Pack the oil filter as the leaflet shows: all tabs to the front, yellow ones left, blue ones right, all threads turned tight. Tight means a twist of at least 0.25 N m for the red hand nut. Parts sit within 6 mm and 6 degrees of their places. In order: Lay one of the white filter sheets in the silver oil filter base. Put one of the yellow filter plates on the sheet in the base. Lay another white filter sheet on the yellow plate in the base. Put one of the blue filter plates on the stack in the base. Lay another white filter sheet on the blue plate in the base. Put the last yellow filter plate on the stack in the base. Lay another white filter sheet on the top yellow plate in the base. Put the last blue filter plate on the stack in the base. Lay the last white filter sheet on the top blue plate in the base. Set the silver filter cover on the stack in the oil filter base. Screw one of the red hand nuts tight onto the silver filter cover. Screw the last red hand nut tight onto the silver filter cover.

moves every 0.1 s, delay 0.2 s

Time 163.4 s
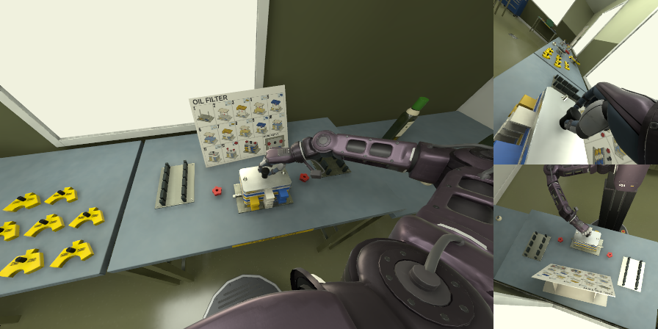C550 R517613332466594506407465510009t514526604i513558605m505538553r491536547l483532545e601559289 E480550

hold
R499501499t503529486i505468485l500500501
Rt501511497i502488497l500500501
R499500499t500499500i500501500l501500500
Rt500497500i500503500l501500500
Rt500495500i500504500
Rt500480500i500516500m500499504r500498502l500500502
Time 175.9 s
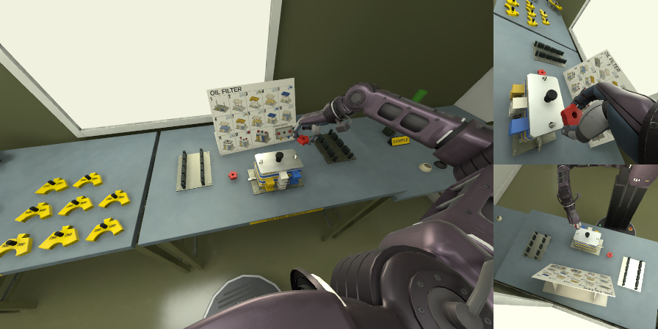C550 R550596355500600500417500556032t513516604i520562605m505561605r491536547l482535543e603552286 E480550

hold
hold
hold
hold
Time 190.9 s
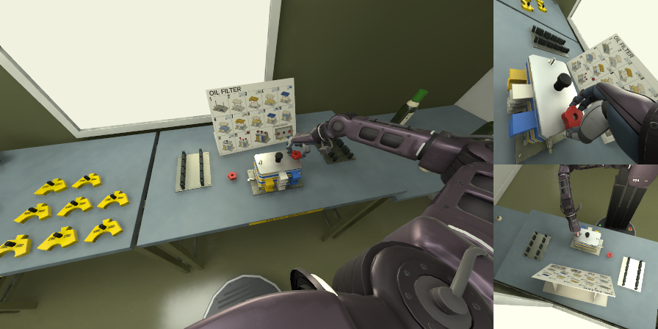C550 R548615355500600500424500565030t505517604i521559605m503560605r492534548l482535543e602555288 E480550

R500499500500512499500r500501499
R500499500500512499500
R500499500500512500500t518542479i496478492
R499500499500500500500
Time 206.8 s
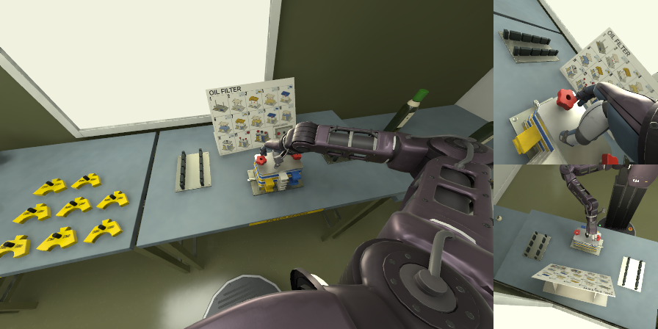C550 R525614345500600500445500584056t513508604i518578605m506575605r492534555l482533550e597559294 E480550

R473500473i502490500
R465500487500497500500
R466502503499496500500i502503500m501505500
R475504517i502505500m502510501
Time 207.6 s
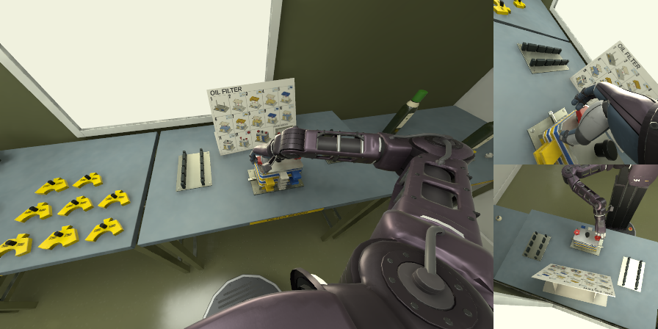C550 R515614344500600501440500580051t513508604i520569605m509574605r492534555l482533550e592561301 E480550

R534501501500499500500m498498500
R525500482500498500500i498493500m498494499
R507499467i499495500m499494500
R490499463500498500500i500496500m500495500
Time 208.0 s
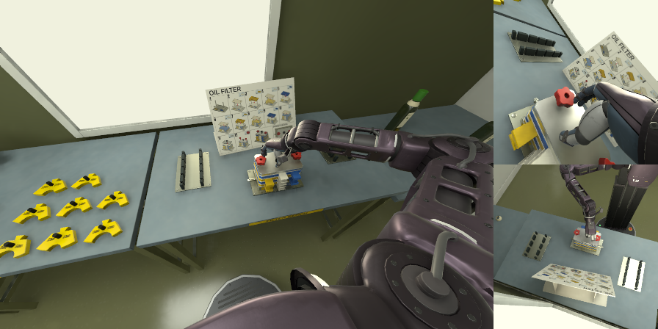C550 R526615346500600500438500579053t513508604i519572605m506575605r492534555l482533550e597559294 E480550

R473500471500498500500
R464500485499497499500i501501500
R462501503499497499500i501502500
R469502520499497499500m501509501
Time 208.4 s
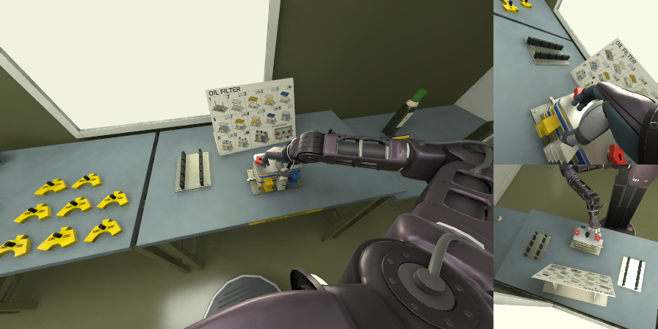C550 R519614336499600501437499577045t513508604i519568605m504563604r492534555l482533550e596560295 E480550

R489503533500498500500m501508500
R508501535500498500500m500506500
R526499529500498500500
R534499518500498500500
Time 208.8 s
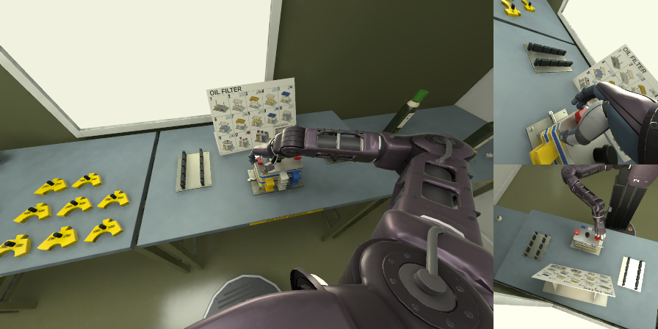C550 R515615345500600500434500575050t513508604i520570605m507573605r492534555l482533550e592561300 E480550

R534499500m499498500
R528500483500498500500m499497500
R511499468i499495500
R494500462500497500500i500494500m500498500
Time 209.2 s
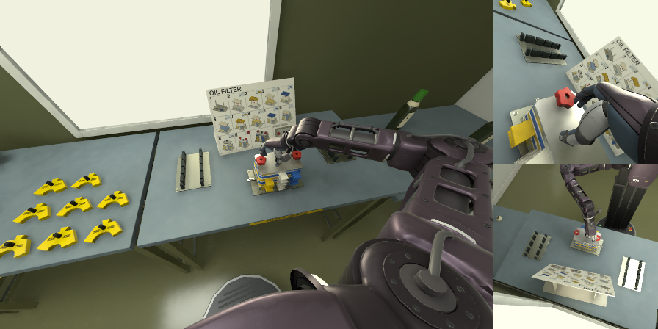C550 R526615347500600500432500574052t513508604i520573605m505572605r492534555l482533550e597559294 E480550

R475500467
R464501481500498500500i501500500e487502517
R460501499499497500500i501502500e479505526
R467501517500497499500m502510501
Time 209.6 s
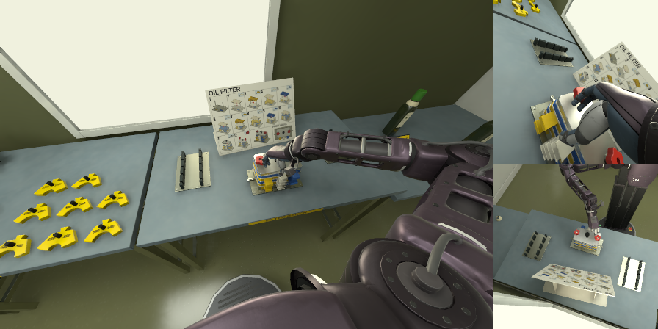C550 R520615336499600501431499572044t513508604i520568605m504562604r492534555l482533550e597559294 E480550

R485502532499497499500m501511501
R502501536m501507501
R507499527500499500500m500505501
R502499513501497500500m499500500
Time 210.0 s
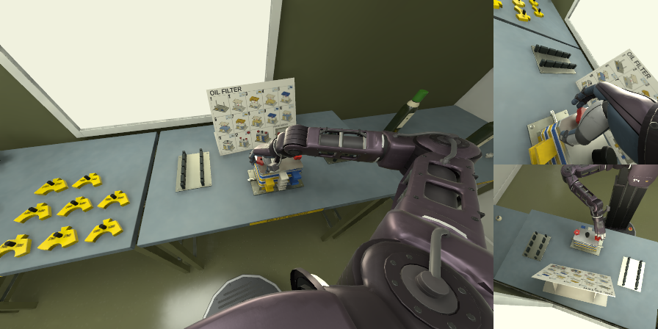C550 R515615345500600500428500569050t513508604i520570605m507573605r492534555l482533550e592560300 E480550

R497499503501482500500m499497500
R497500500500466500500
R498500501500457500500m500497500
R499499501500454500500
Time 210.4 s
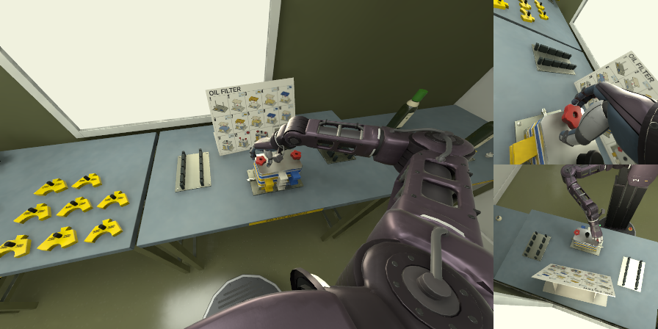C550 R515615348500600500415500552050t513508604i520570605m506572606r492534555l482533550e590560302 E480550

R499499499500453500500
R498499498501453501500
R498500498501453500500
R499500499500455500500e471503519
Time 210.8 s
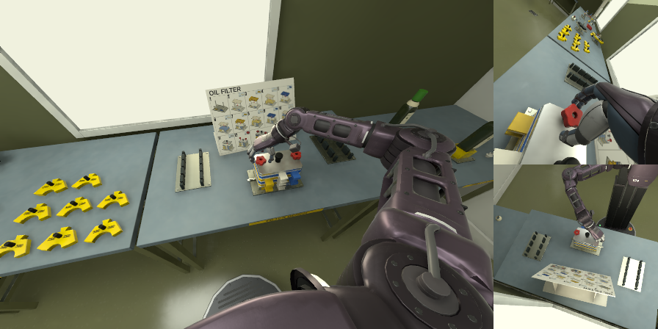C550 R515615349500600500400500494049t513508604i520570605m506571605r492534555l482533550e584562307 E480550

R499499499500470500500
R499498499500487500500
hold
R500499499
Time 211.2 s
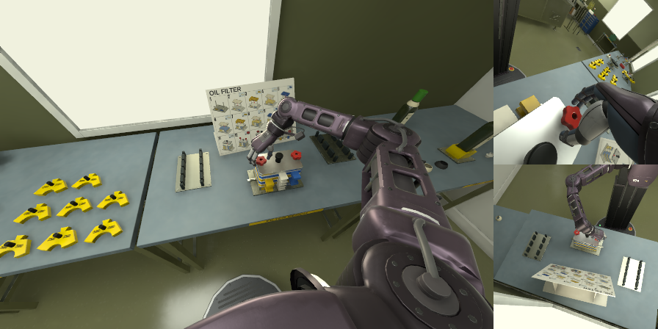C550 R515615348500600500411499454049t513508604i520570605m506571605r492534555l482533550e576563312 E480550

hold
hold
Rt500506500i500495500m500495500
hold
Ri500495500m500495500
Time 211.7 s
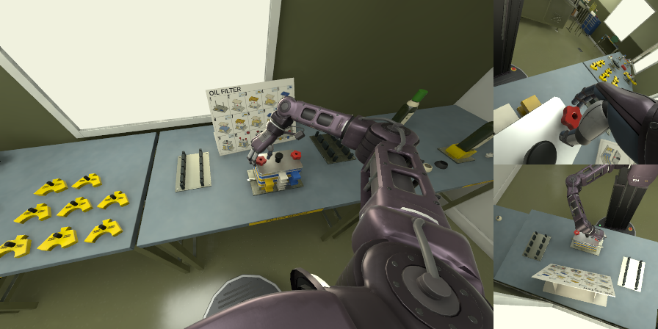C550 R515615348500600500411500454049t513508604i520570605m506571605r492534555l482533550e576563312 E480550

Rt500504500i500495500m500495500
Rt500504500i500495500m500494500
Rt500499500
Rt500506499i499497500m499496499
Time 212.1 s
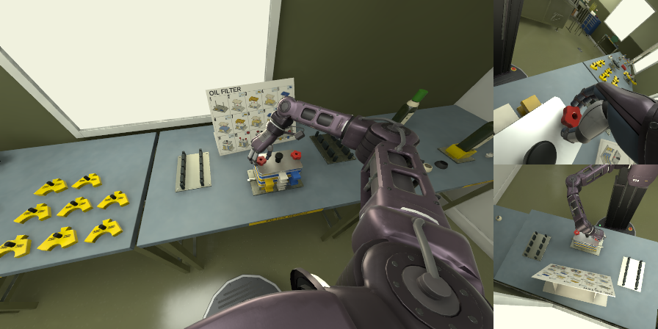C550 R515615349500600500411500454037t513514604i520563605m506564606r492534555l482533550e576563312 E480550

Rt502524494i498490498m499489496r500500498l500500499
Rt504539486i498482495m499482493l500500498
Rt505542482i498479494m499480492r500500497
R499499499500507500500t504542481i498477493m500478491l501500498
R499499499500518500500m500477491r500500498l501501498
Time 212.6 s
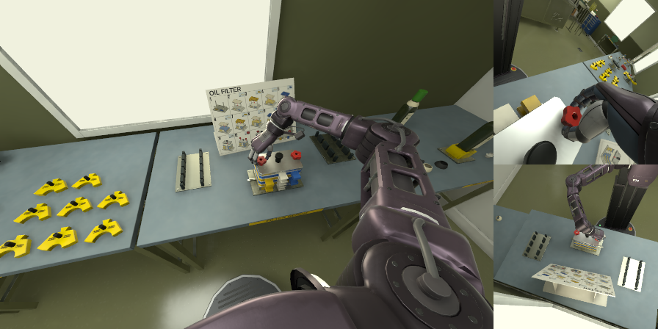C550 R515615348500600500411500454032t513516604i520561605m505562605r492534554l482533548e576563312 E480550

R499500499500528500500t502535487i497481495m500481493r500500498
R499500499501533500500t503531489i496485496m498483494r500500498l500500498
R499500500501534500500t507535487i496483495m498480493r500500498l500500498
R499500501500534500500t511539484i496482494m498478491r500500498
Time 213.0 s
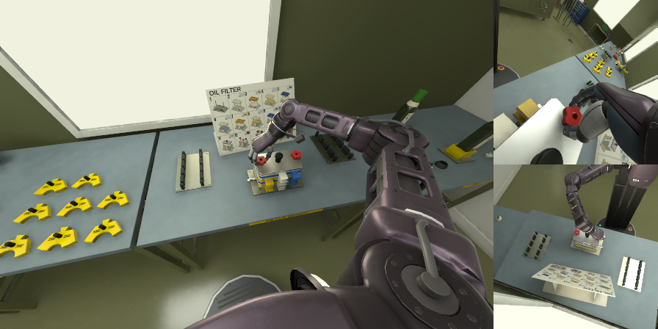C550 R515615348500600500403500477031t508517604i522559605m507562605r492534551l483534546e582563308 E480550

R499500502500534500500t513542481i496479493m498476490r500500498l500500498
R500500502500534500500t513542480r500501498l500501498
R500499502501530501500t514542480e510493492
R500499502500523501500
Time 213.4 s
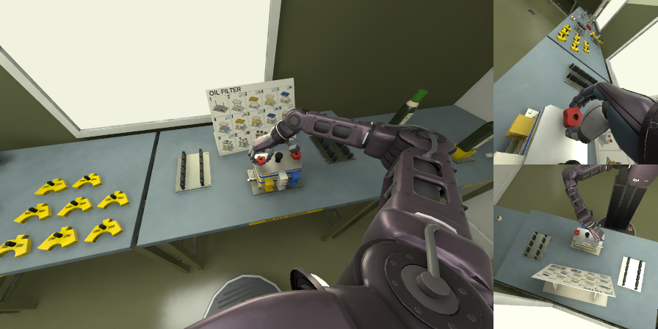C550 R514615348500600500402500521031t507517604i521559605m507562606r492534549l482534544e588561304 E480550

R500499502500516500500
R501499503500513499500t516542480m498476489r499501499l500501500
R501499503501513499500
R501499503501513500500t518542479m497475489
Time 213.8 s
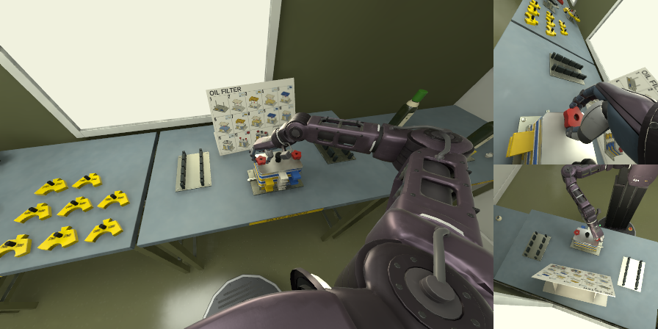C550 R514615348499600500411500546030t505518604i520559605m507563606r492535548l482535543e590560303 E480550

R499500500500496500500
R500500500
hold
Rt515542479m502477490
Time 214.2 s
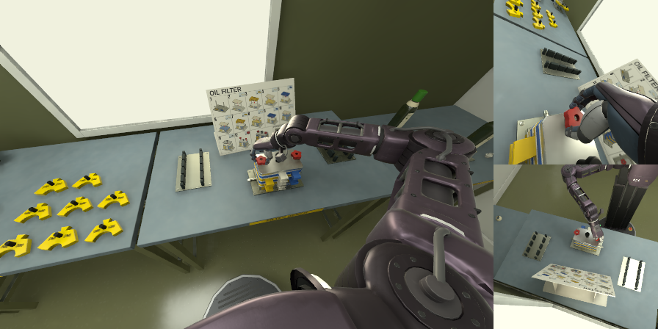C550 R514615348499600500413500549030t509517604i519558605m503562606r491536547l482535543e590560303 E480550

hold
R499500499500500500500
hold
Rt512542479m498476489
